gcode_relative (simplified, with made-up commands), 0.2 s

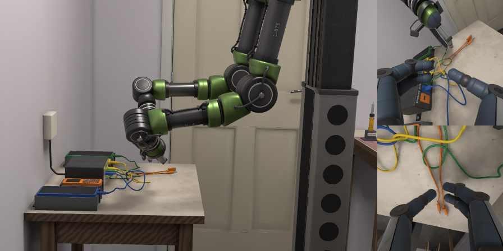R 457 -130 886, -1 1 -100, 38 -93 -1, 12, tips 0 -15 145, 12 13 146, -12 14 146. L 458 54 955, 16 -95 -27, -76 6 -65, 24, tips 0 21 129, 12 -20 131, -12 -20 131. Base. Camera 393 1846 1347, -4 -98 -17, -100 3 3

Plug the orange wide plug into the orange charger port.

T1 G91 G1 X3.0 Y-0.4 Z-4.6 A0.0 B0.0 C0.0 S11.9
T2 G91 G1 X0.0 Y0.0 Z0.0 A0.0 B0.0 C0.0 S24.0
